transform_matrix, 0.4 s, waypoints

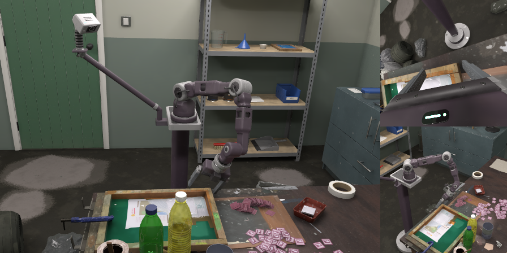R 413 59 40, -37 -33 -87, 0 93 -36, 108. Camera 1698 -178 852, -92 12 -38, 12 99 4
matrix: -0.927 0.003 -0.375 0.413 0.137 0.933 -0.332 0.059 0.349 -0.360 -0.865 0.040; gripper: 0.108

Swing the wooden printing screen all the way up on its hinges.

matrix: -0.927 0.003 -0.374 0.413 0.137 0.933 -0.332 0.049 0.348 -0.359 -0.866 0.027
